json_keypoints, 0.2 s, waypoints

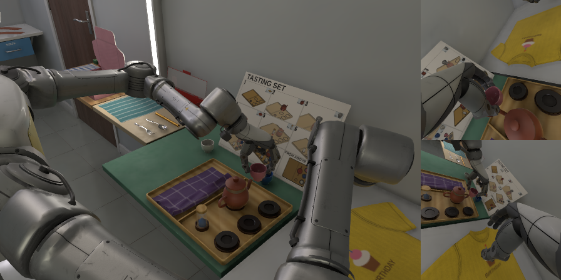R 626 -358 210, 1 2 -100, 59 81 2, 60, tips 12 13 134, 26 88 136, 7 89 135, -11 43 71. L 655 -85 122, 1 0 -100, -89 45 -1, 42, tips 14 -21 134, 26 -78 135, 7 -80 135, -11 -47 60. Base. Camera 144 -686 698, 43 74 -52, 86 -52 -2
{"right": {"points": [624.8, -360.6, 329.6, 602.4, -390.7, 208.8, 649.4, -325.9, 210.5], "thumb": [12.3, 12.5, 134.0], "index": [25.8, 88.4, 135.6], "middle": [6.7, 89.2, 135.5], "ring": [-10.6, 43.3, 71.3]}, "left": {"points": [654.0, -84.9, 242.0, 627.6, -71.1, 121.7, 683.2, -98.9, 122.3], "thumb": [13.7, -20.6, 134.0], "index": [26.1, -78.4, 135.3], "middle": [7.1, -79.5, 134.9], "ring": [-10.9, -46.9, 59.9]}, "base": [0.0, 0.0, 0.000]}

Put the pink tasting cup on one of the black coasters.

{"right": {"thumb": [12.5, 12.6, 134.0], "index": [25.8, 88.6, 135.6], "middle": [6.7, 89.5, 135.6], "ring": [-10.6, 43.5, 71.3]}, "left": {"points": [652.7, -125.3, 219.2, 633.5, -115.4, 98.8, 676.1, -136.7, 99.6], "thumb": [14.3, -29.1, 132.9], "index": [25.5, -73.8, 134.6], "middle": [7.0, -75.8, 134.0], "ring": [-10.9, -47.0, 59.9]}}
